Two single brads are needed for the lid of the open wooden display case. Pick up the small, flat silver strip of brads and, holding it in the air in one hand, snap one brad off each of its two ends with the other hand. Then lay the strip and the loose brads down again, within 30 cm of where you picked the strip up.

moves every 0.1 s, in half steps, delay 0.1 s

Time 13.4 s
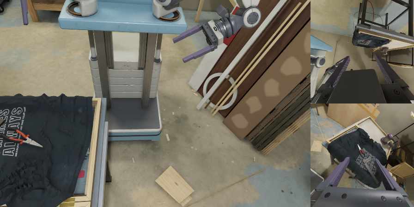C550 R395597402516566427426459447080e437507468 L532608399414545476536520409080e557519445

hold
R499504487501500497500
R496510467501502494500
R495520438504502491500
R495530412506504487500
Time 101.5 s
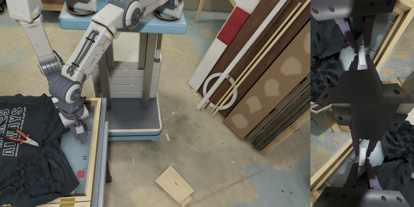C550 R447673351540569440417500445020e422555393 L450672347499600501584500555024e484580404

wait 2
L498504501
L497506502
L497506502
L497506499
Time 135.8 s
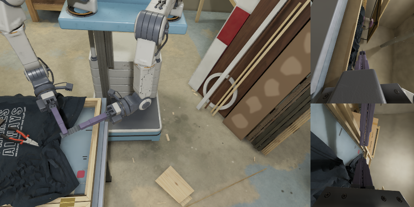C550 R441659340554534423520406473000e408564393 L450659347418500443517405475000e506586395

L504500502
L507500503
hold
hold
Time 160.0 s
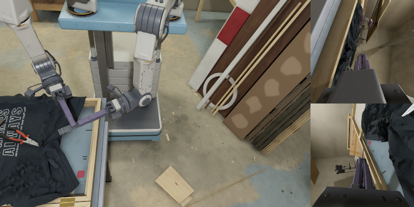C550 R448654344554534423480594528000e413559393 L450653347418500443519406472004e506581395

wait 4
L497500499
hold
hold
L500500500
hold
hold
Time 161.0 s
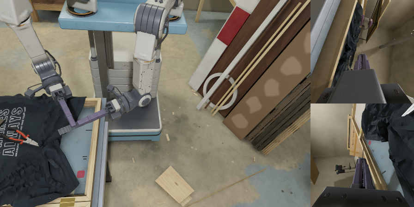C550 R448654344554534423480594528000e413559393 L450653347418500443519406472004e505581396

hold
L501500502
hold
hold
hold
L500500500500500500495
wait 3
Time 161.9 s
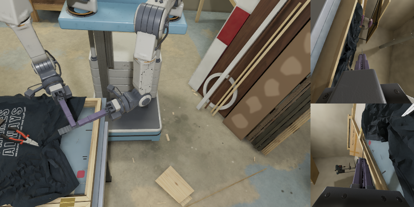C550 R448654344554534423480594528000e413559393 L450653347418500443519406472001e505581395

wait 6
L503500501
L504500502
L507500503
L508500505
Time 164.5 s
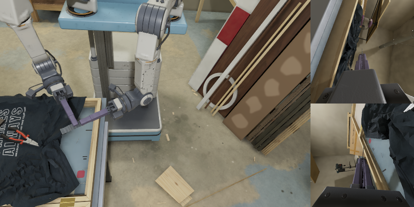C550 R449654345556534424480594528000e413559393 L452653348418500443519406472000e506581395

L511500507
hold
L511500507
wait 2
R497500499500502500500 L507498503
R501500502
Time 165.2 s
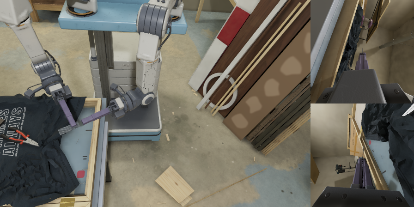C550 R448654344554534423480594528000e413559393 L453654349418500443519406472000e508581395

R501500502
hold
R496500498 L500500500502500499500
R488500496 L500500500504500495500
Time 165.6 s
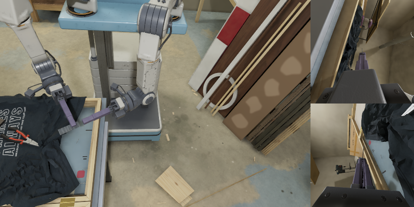C550 R448654345554534423481594528000e413559393 L453653349418500443519406472000e508581395

R476500491 L500500500507500489500
R466500486 L500500500512500481500
R456500482 L501500502516500476500
R452498480 L501500502519500474500
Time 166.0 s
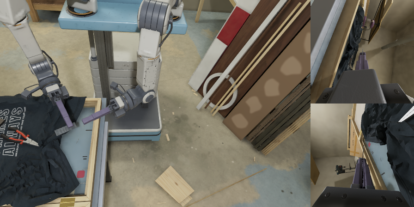C550 R444654343554534423481594528000e411559394 L453654349418507443514406468000e508577395

R454500482 L502500503519500474500
R460500485 L502502503517502473500
R469500488 L501504502513504476500
L498506501513504476500
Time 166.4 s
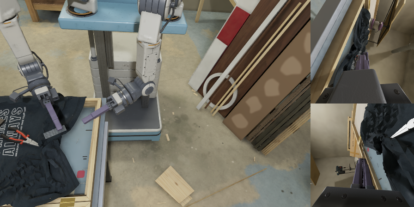C550 R437654340554534423481594528000e405559396 L454654350421525445500409459000e508566398

L498510501512506474500
L497512502511508472500
L497514502512510469500
L495516503511512468500
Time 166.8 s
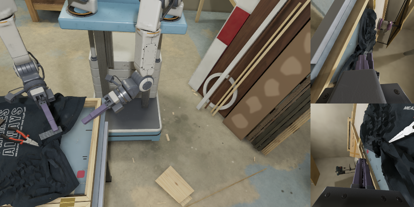C550 R435654339554534423481594528000e404559396 L453655350424541450485413453000e507559401

L495516503511514465500
L495520503511516465500
L495522503512518462500
L493526504511522460500
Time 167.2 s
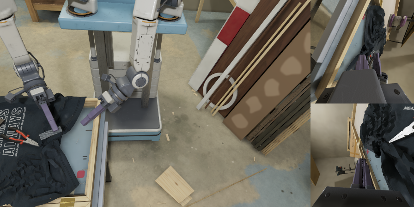C550 R435654339554534423481594528000e404559396 L452658350430558459465422449000e505553404

L494526501510522459500
L496526500509520461500
L496522500509518464500
L497522502508518467500
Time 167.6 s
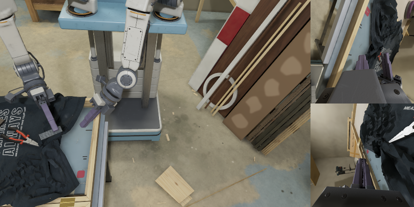C550 R435654339554534423481594528000e404559396 L451663351441575471442436450000e502552406

L497522502508518467500
L497522502508518467500
L497520502506518468500
L498520501506518468500
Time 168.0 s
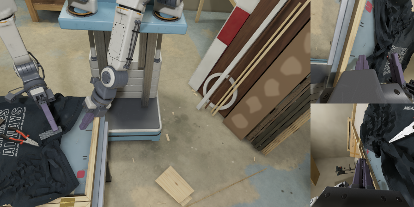C550 R435654339554534423481594528000e404559396 L450666351454587481426451455000e497554406

L501520502508518467500
L500518500508518467500
L503518501507516470500
L502514499504512476500
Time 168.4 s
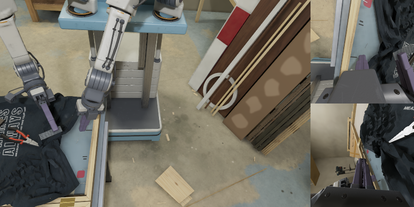C550 R435654339554534423481594528000e404559396 L450670351469595489413467462000e492559406

L503510501503508482500
hold
hold
hold
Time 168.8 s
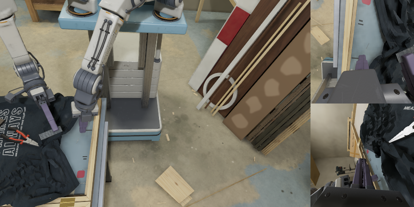C550 R435654339554534423481594528000e404559396 L450671351480598493408479467000e489563406

hold
L500502500501500497500
L500506500501500494500
L500508500503500493500
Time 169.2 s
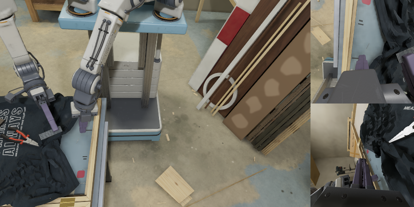C550 R435654339554534423481594528000e404559396 L450672351481598493408480467000e489563406

L500508500503500493510
L500506500501500494500
hold
L500500500
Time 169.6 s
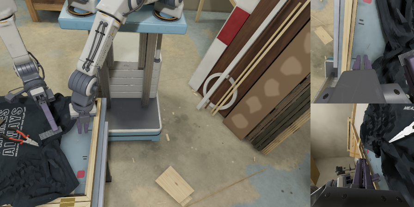C550 R435654339554534423481594528000e404559396 L450673351485599494407484466010e488565406

hold
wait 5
R494500518
R489500535
R486498553
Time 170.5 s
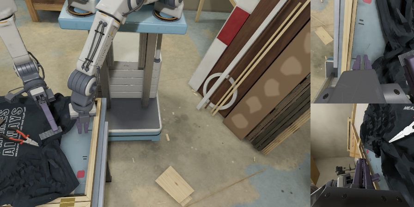C550 R434654340554534423481594528000e403559397 L450673351485599494407484466010e487566406

R495498564
R520500570
R546500571
R564500566
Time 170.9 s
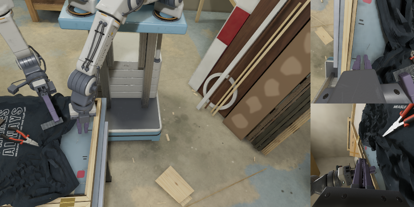C550 R434654350554534423481594528000e399558399 L450673351485599494407484466010e487566406

R571500558
R562500547
R549500533
R529500520
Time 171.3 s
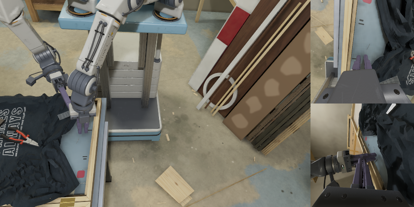C550 R444654360554534423481594528000e405560396 L450673351485599494407484466010e487566406

R513500510
hold
hold
hold
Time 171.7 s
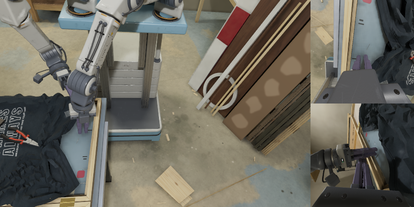C550 R448654363554534423481594528000e407561394 L450673351485599494407484467010e487566406

L500492500499500503500
L500484500499500506500
L500480500498498508500
L500484500498498508500
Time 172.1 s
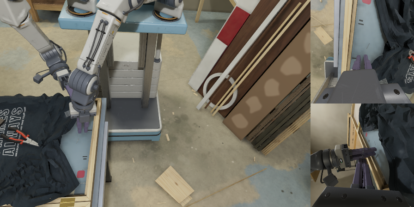C550 R448654363554534423481594528000e407561394 L450671351483598494407482467010e488564406

L500486500497496514500
L500486500496492517500
L502484499495488522500
L502482499493486528500
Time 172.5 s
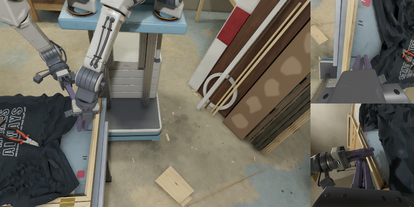C550 R448654363554534423481594528000e407561394 L450669351476597491410474464010e490560406

L502478499492482533500
L504476500490480537500
L506478499490478537500
L507480496491478536500
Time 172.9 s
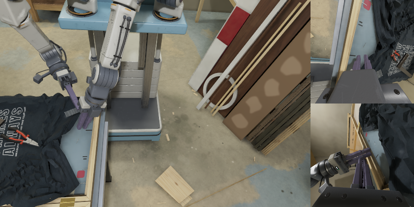C550 R448654363554534423481594528000e407561394 L450665351459590483421456457010e495554407

L506480494492480533500
L504480495493482530500
L502480496492484533500
L504480495490482534503
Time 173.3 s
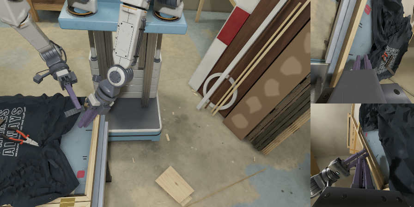C550 R448654363554534423481594528000e407561394 L451662351445580474436440451010e500551407

L506478494490480537500
L506478494489480535496
L506480494489482535500
L506482494489484532500
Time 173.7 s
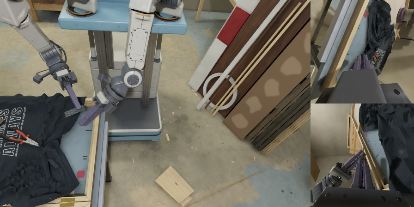C550 R448654363554534423481594528000e407561394 L452659351433565464456426449007e504551405

L506484494491484531500
L504484495490486530500
L503486498490488530500
L505486497491490527500
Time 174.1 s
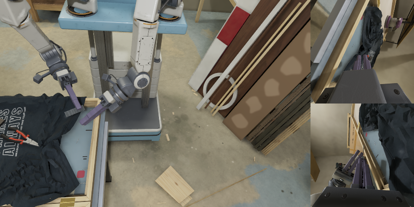C550 R448654363554534423481594528000e407561394 L452656350426550454475417450007e506555403

R498500492 L503488498490492525500
R494498483 L501490497490492525500
R489498467 L499492498490494522500
R484498456 L501494497490496522500
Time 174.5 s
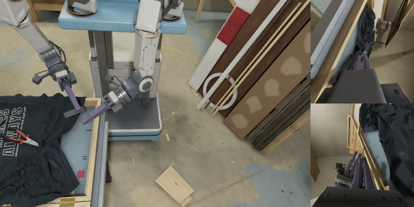C550 R447654361554534423481594528000e407561394 L453654349422535448491411454007e507560400

R481500446 L499496498489498521500
R480500444 L499498498490498518500
R485500448 L499498498486498520500
R492500453 L498498497486498523500
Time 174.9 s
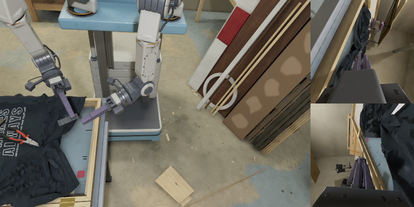C550 R444654352554534423481594528000e408559395 L453653349420523445502408460007e507566398

R505500462 L496500498484500524500
R517500471 L496500498484500524500
R522498482 L497500499486500520500
R520498487 L499500498489500516500
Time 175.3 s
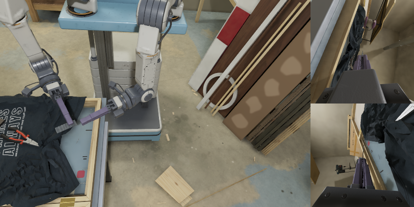C550 R445654346554534423481594528000e410559394 L452653348418507443515406468007e507575396

R513500494 L496500498
R508500498 L495500496
L493500497
L493500497
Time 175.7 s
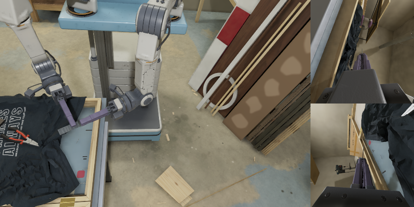C550 R448654345554534423481594528000e413559393 L451653348418500443520406472007e507581395

L493500497
hold
hold
L499500498
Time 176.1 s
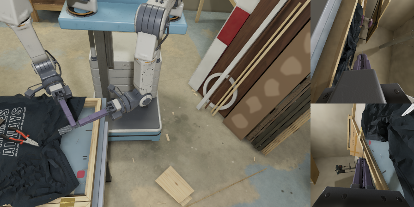C550 R448654345554534423481594528000e413559393 L451654347418500443520406472007e506581395

hold
hold
hold
hold
L500498500
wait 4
L497500499
hold
hold
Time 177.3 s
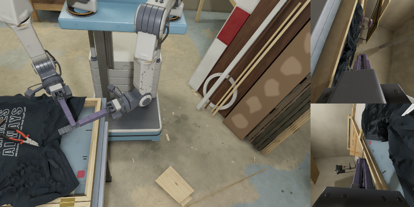C550 R448654345554534423481594528000e413559393 L450653347418500443520406472007e506581395

hold
hold
L501500502
L503500501
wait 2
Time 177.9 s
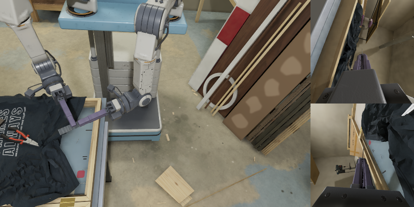C550 R448654345554534423481594528000e413559393 L450653347418500443520406472007e506581395

hold
L500500500500500500493
hold
hold
hold
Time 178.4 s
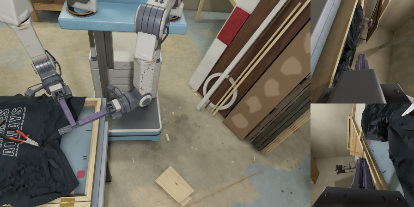C550 R448654345554534423481594528000e413559393 L450653347418500443520406472000e506581395

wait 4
L500498500
L500496500
L502494499
L502492499
L503490498
hold
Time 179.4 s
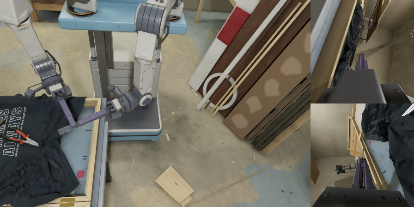C550 R448654344554534423481594528000e413559393 L451653347418500443519406472000e506581395

L501494497
R500500500
hold
hold
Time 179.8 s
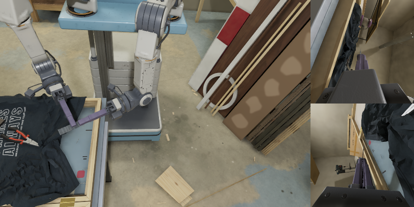C550 R448654345554534423481594528000e413559393 L451652347418500443520406472000e506580395

L502500503
L505502504500500500510
L503504505500500500508
L500508504
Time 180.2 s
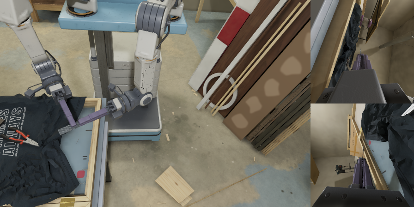C550 R448654344554534423481594528000e413559393 L451652347418500443520406472010e506580395

L497508502
L496506500
hold
L497502499
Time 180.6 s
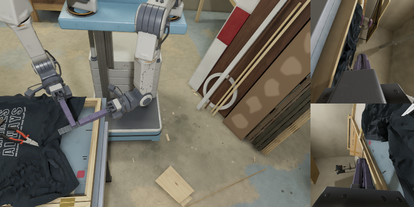C550 R448654344554534423481594528000e413559393 L451653347418500443520406472006e506581395

hold
L496500498
hold
L496500498
hold
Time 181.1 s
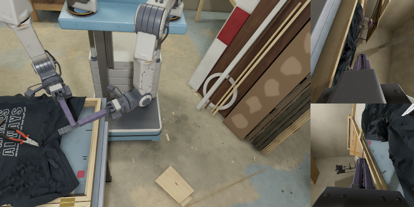C550 R448654344554534423481594528000e413559393 L450653347418500443520406472006e506581395

hold
hold
L500500500500500500494
hold
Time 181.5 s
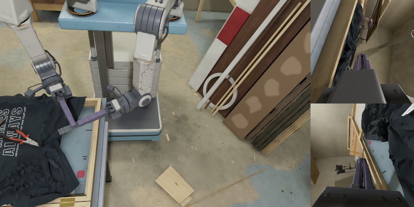C550 R448654344554534423481594528000e413559393 L450653347418500443520406472006e505581395

hold
hold
hold
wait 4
L500500500500500500510
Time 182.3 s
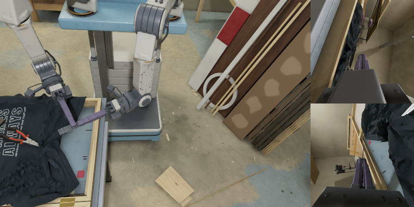C550 R448654344554534423480594528000e413559393 L450653347418500443520406472001e506581395

L500500500500500500507
hold
hold
hold
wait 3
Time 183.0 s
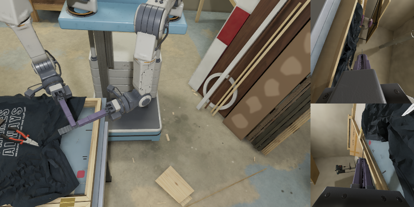C550 R448654344554534423481594528000e413559393 L450653347418500443520406472006e506581395

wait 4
L499500498
hold
hold
hold
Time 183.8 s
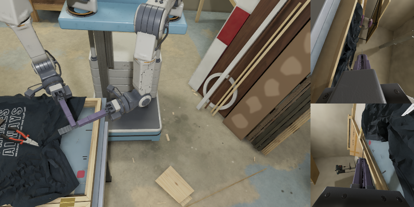C550 R448654344554534423481594528000e413559393 L450653347418500443520406472006e506581395

L498500501500500500497
hold
hold
hold
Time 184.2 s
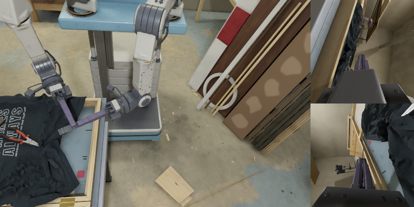C550 R448654345554534423480594528000e413559393 L450653347418500443520406472001e505581395

hold
L500500500
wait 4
L501500502
L502500503
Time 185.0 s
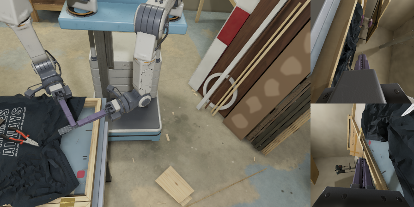C550 R448654345554534423480594528000e413559393 L450653347418500443520406472001e505581395

L505500504
L505500504
L506500506
L506500506
